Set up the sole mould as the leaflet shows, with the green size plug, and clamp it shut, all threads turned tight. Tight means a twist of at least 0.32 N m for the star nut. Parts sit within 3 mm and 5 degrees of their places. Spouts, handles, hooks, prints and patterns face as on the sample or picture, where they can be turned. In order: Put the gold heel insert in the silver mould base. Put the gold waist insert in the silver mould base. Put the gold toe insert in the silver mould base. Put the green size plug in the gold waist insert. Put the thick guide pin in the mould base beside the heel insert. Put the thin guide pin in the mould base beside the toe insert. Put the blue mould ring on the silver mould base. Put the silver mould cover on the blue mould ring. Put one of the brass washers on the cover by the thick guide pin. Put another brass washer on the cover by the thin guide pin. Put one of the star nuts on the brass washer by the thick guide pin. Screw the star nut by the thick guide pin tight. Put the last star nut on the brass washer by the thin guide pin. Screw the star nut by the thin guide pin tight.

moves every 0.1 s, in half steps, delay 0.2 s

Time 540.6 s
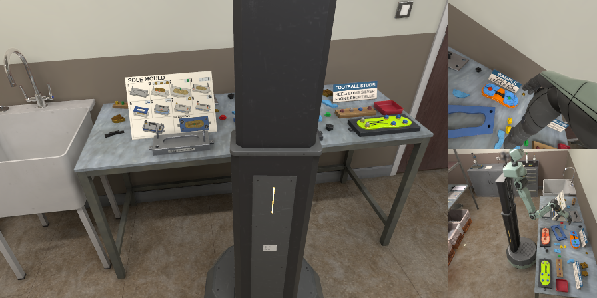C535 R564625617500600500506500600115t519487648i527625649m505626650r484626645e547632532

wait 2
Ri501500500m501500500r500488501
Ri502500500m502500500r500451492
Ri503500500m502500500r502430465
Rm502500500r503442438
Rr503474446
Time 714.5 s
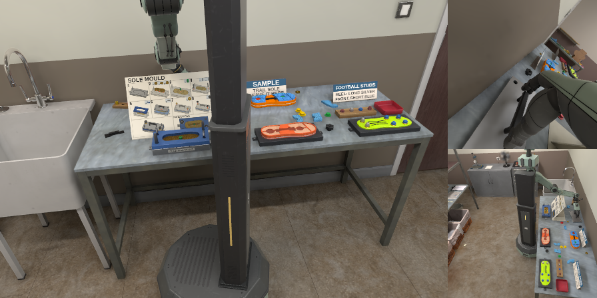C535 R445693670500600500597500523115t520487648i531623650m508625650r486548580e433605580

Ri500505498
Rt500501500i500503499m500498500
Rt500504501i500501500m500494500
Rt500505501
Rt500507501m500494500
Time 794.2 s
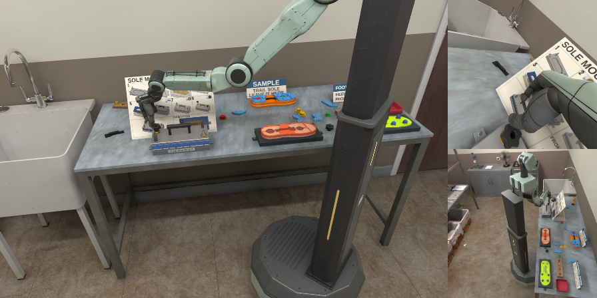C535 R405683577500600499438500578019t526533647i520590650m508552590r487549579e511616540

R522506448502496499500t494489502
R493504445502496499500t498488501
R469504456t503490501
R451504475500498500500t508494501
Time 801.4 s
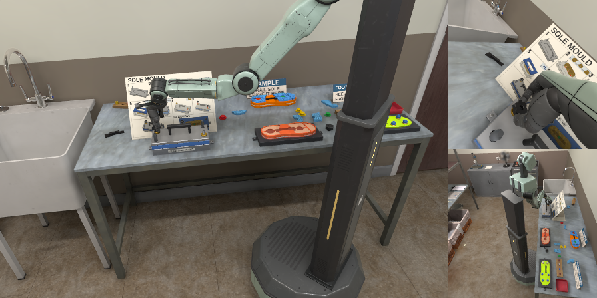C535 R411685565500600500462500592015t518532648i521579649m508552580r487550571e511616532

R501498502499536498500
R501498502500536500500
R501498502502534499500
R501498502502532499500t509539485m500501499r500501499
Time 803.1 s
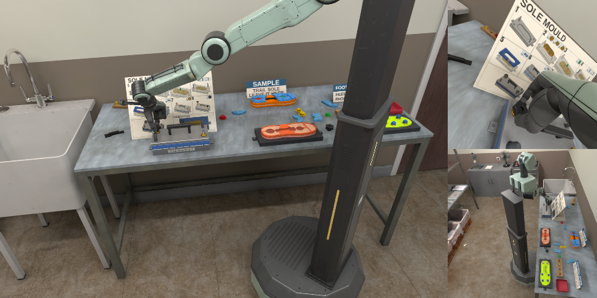C535 R411685565500600500513500599016t516532648i521579649m508554575r487552567e487588531

Rt510527492i504476492
R503498501500498500500t503506499i501494499e519536500
R506496501t500499500i499500500e535556499
R506496501500498500500i499500500e523536499
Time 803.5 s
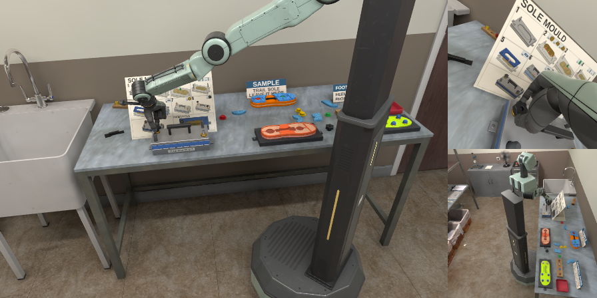C535 R411685565500600500512500599016t516531648i521579650m508554575r487552567e489591531

Rt500500499i499501500e506510498
hold
Rt500498500i500504500
Rt501493500i499509499m500499505r500498505
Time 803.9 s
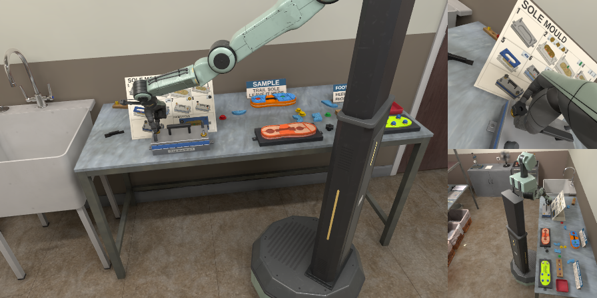C535 R411685566500600500510500599020t516528648i521581650m508554575r487552567e492595531

R500500500t502493501i499509500m500498508r500498506
Rt502497500i499505500m500499510r500499508
R500500500500498500500t502500500i500500501m500500507r500499507
R500500500500488500500m500500505r500499506
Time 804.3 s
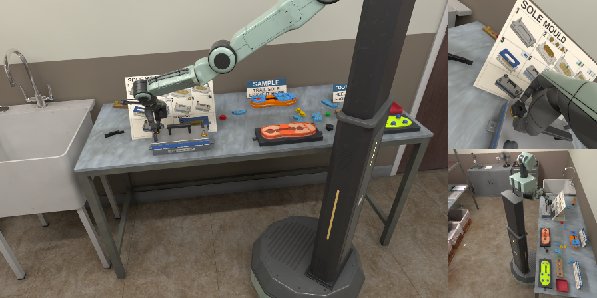C535 R411685565500600500511500599030t517522648i520590650m508552582r487550572e492595531

R500500500500478500500m500500503
R500500500500470500500m500500502
R501500502500462500500r500500501
R503500501501456502500
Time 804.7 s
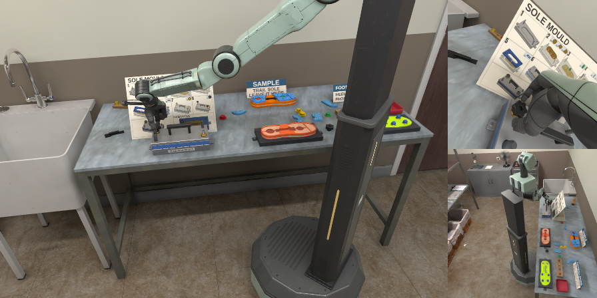C535 R411685565501600500499500600029t519523648i520589650m508552588r487549579e499605531

R500500500501452502500m500500501
R500500500498446501500
R500500500498440501500
R501502502499436503500
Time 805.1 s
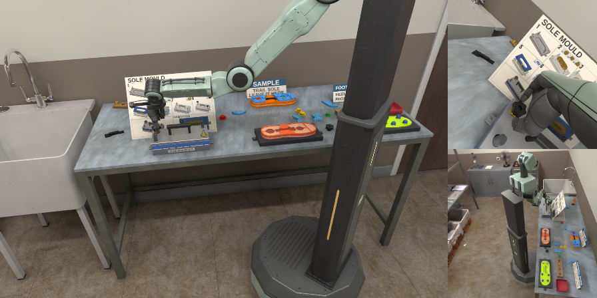C535 R411685565501600500465500594028t519523648i520589650m508552589r487549580e512617532

R500502500501436502500
R500500500500442500500
R500500500498466501500
hold
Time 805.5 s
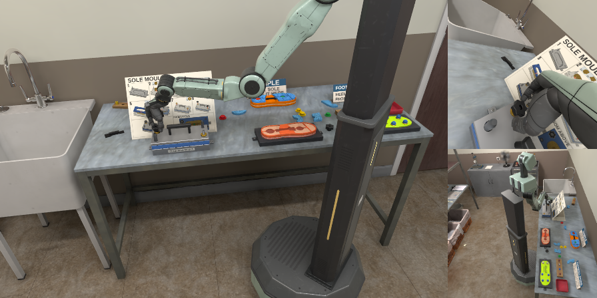C535 R411685565500600501426500567028t519523648i520589650m508552590r487549580e522624536

hold
R500500500500500500500
hold
hold
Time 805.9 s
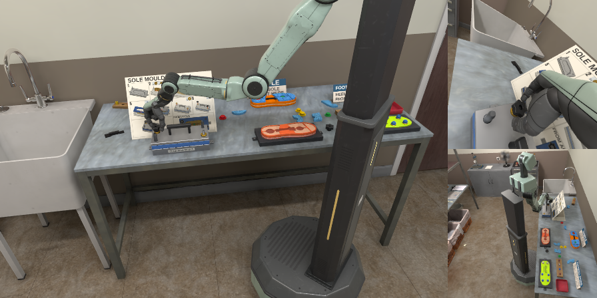C535 R411685565500600500419500559028t519523648i520589650m508552590r487549580e523624536

R500500500500492500500t501501501i500497500
R499502498498482501500t501504501i500493500
R497502499498478501500
R497502499500480500500t500505500i500493500
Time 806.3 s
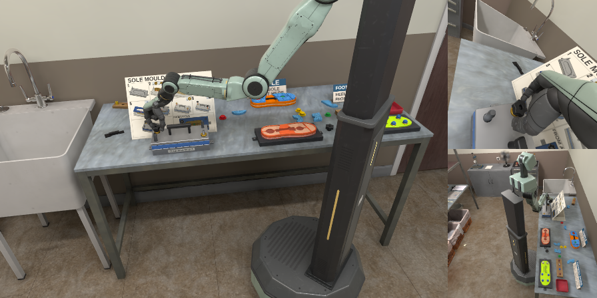C535 R411685565500600500416500554026t519524649i520586650m508552590r487549580e524625537

R499500498500488500500t500505500i501493500
Rt500505500i501498500
Rt500505500i500499499
Rt500507498i501488497m500500499
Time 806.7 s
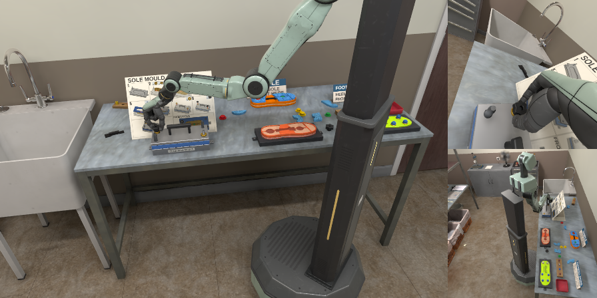C535 R411685565500600500411500545018t520530649i520582651m508552590r487549580e524625538

Rt502522494i504472492m500500497r500500497
Rt504535487i508459484m500499496r500500496
Rt504539484i508457481m500500496
Rt504540484i508457481m500500496r500500497
Rm500500496r500500497
Rm500500496r500500497
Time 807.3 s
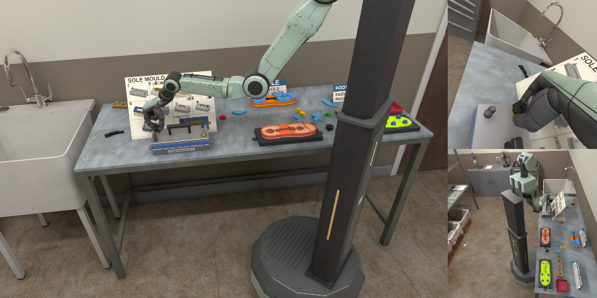C535 R411685565500600500411500545015t520532648i520579650m508552585r487549576e524625538

Rm500500496r500501497
Rm500500496r500501497
R500498500500514500500
R500498500500528500500m500501497r500501497
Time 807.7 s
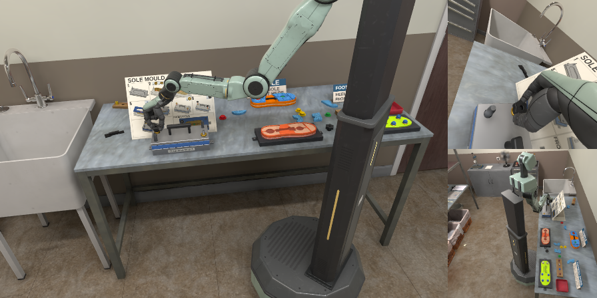C535 R411685565500600500411500546014t520532649i521580651m508552580r487549572e524625538

R500498500502534499500
R500498500501536497500
R501498502499536498500t510539484m500501499r500501498
R503498501500536500500
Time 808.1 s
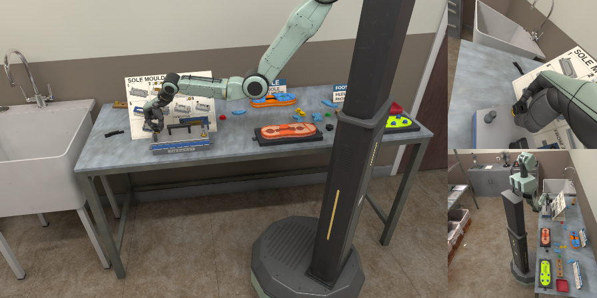C535 R411685565500600500422500563015t515532648i522579651m508553576r487551569e522624536

R504498502502536499500t515540484i506458481
R506498501501536497500
R506498501501536497500t518541484i505460481
R506498501499538498500
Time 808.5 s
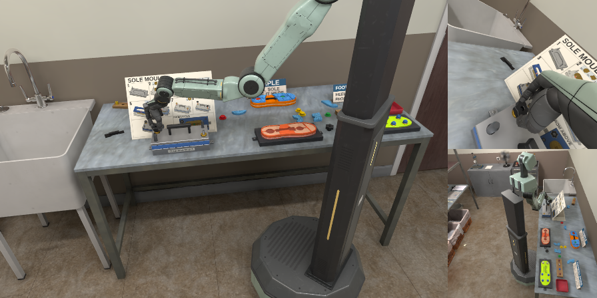C535 R410685565499600500441499581015t510532648i523578651m508554576r487551567e517621533

R506496501499538498500t520541484
R506498501501536497500
R507496500501528497500t523541483
R507496500499520498500t525542483
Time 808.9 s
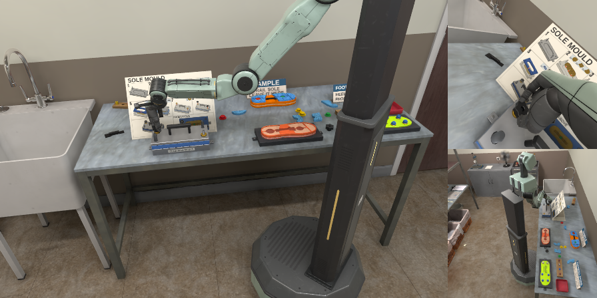C535 R410685565499600500464500593014t508532647i524577650m508554576r487551567e510615532

R507496500499516498500t526542483
R507496500501516497500
R506498498500516496500t527542483
R506498498498516497500t528542482
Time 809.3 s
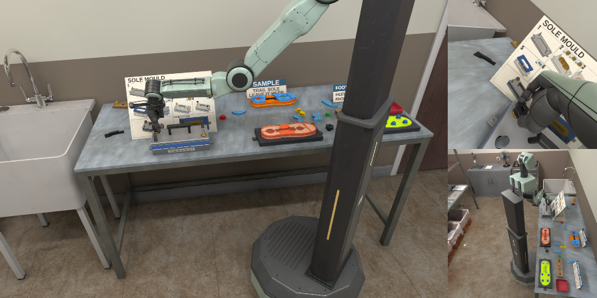C535 R410685565499600500476500597014t508532647i524577650m508554576r487551567e507612531

R506498498499516498500
R506498498499516498500
R506498498499516498500
R506498498499518498500
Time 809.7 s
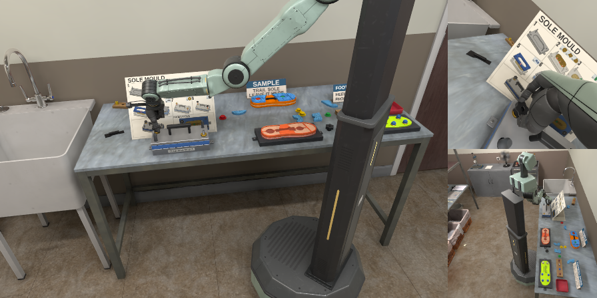C535 R410685565500600500484500599014t509532647i524577650m508554576r487551567e503609531

R506498498499518498500
R506498498499516498500
R506498498499516498500
R506498498499514498500
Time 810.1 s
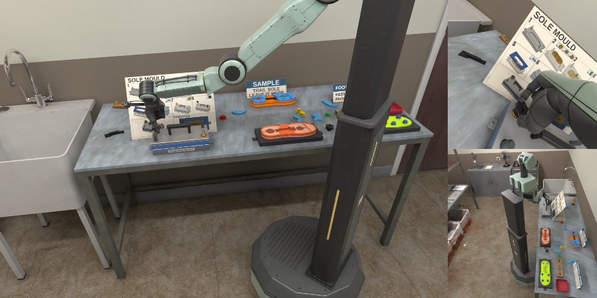C535 R410685565499600500493500600014t509532647i525577650m508554576r487551567e500605531

R506498498499514498500
R506498498499514498500
R506498498499514498500
R503498498497514499500
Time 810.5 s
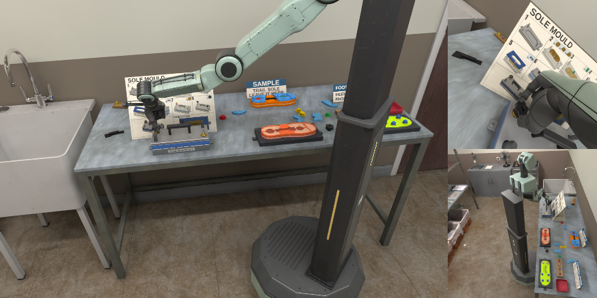C535 R410685565499600501499499600014t509532647i525577650m508554576r487551567e497602531

R503498498497514499500
R502498499500496500500
hold
R502498499500502500500
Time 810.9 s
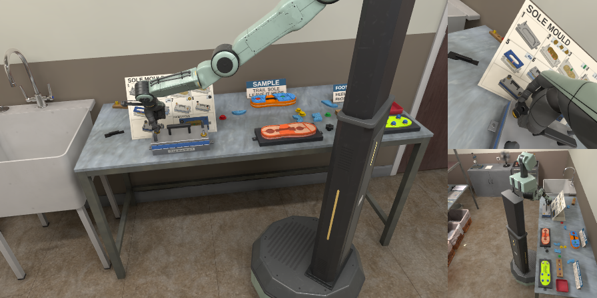C535 R410685566499600500503500600014t507532647i525577650m508554576r487551567e496601531

hold
hold
R504498500499514498500
R504498500499522498500
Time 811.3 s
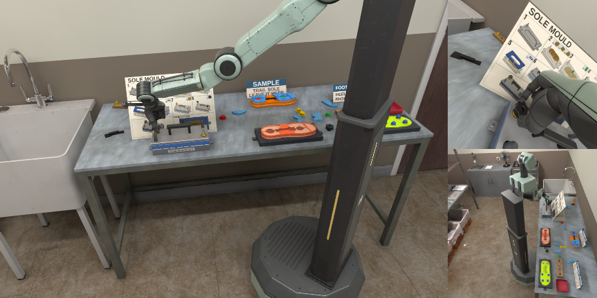C535 R410685565499600501499499600014t508532647i524577650m508554576r487551567e497602531

R509496499498526497500
hold
R511496498499510498500
hold
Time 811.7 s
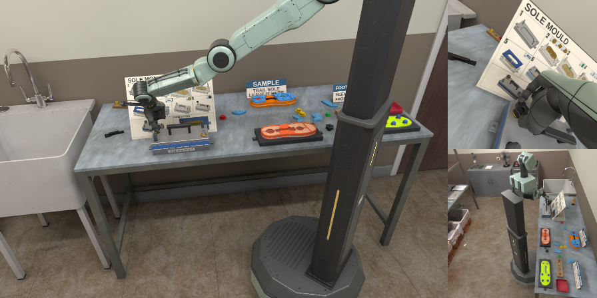C535 R410685566500600500510500599014t507532647i525576650m508554576r487551567e488589531

hold
R502498499500500500500
hold
hold
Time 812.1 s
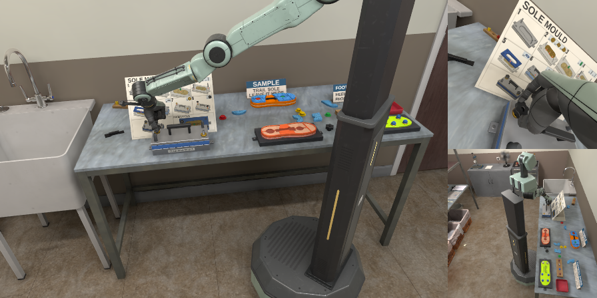C535 R410685566500600501510499600014t507532647i525576650m508554576r487551567e489590531

hold
R498502501500500500500
hold
R500500500i504462483
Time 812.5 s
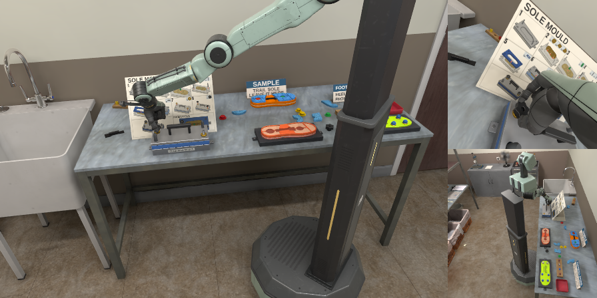C535 R410685566500600501508499600014t507532647i524576650m508554576r487551567e489591531

hold
hold
hold
Rt527543484i505464483
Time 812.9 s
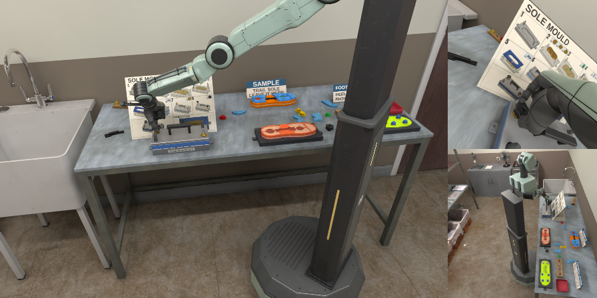C535 R410685566500600501506499600014t506531647i523576650m508554576r487551567e490592531

R503498498499506498500t515521496i501482494
R510496496496506498500t501500500i501500500
R512490497t501499500i501500500
R512482497t501499500i499500500
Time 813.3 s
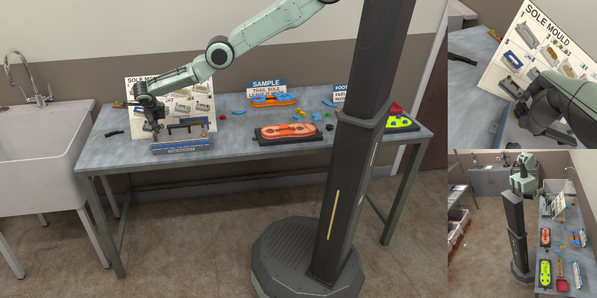C535 R410685566500600501506499600015t505531647i523576650m508554576r487551567e492595531

R509472499t501499500i499500500
R506466498t500498500i499499499
R503468498t502495500i499501498m500500501r500499501
R502478499t507494501i497507499m500499506r500498506
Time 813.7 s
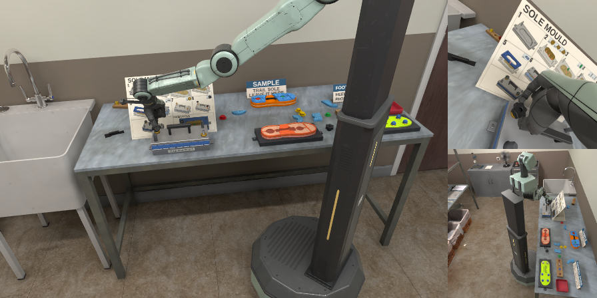C535 R411682566500600499508501600018t506530647i524581651m508554576r487551567e496600531

R501490502t509494501i497509500m500499507
Rt509497501m500500507r500499507
Rt506500501i499503500m499500507r500499507
Rt504501501m499499506r500499506
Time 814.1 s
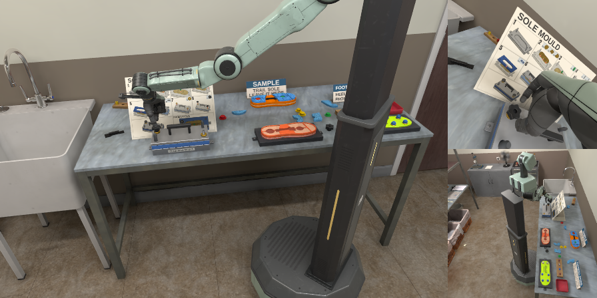C535 R411677565500600499508500600028t514523648i521587650m508553582r487549572e497602531

R500496500t502499500i499502500m500499504
R506488501500502500500i499502500m500500502
R516482506
R532482513i500501500
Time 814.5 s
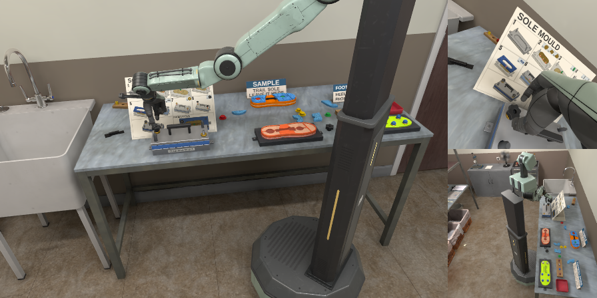C535 R411677565500600499508500600029t519523649i520589650m508552589r487548579e497602531

R546486520
R554490522498500501500
R564490526498498501500
R572490528
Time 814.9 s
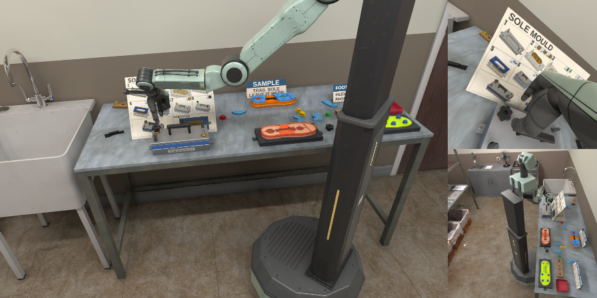C535 R419673569500600499509501600031t519522648i520591650m508552589r487548579e508613532

R579490530497498499500
R586488535497496499500
R594488540
R598488539498498501500
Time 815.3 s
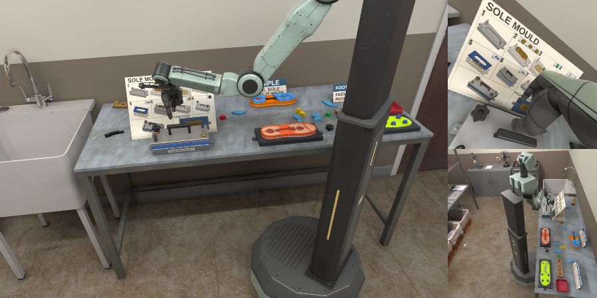C535 R435670575499600497507503600031t519522648i520591650m508552589r487548579e524625535

R601488540497496499500
R602488542497496499500
R600488541497498499500
R600488541497498499500
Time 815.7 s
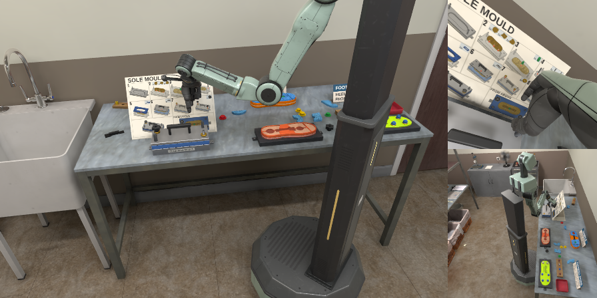C535 R457667584498600496504504600031t519522648i520591650m508552589r487548579e543634536

R600488541499496498500
R601488540500496500500
R601488540498498501500
R600488541497498499500
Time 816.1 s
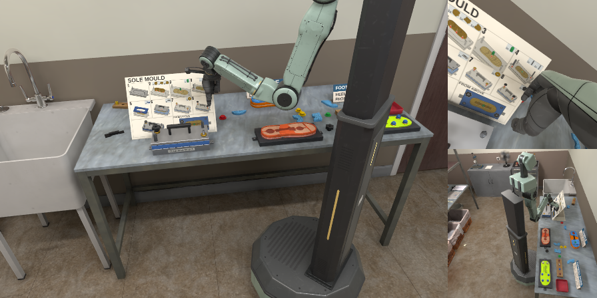C535 R479664592497600494502506600031t519522648i520591650m508552589r487548579e560638534

R600488541497496499500
R598488539
R598488539499498498500
R600488541499498498500
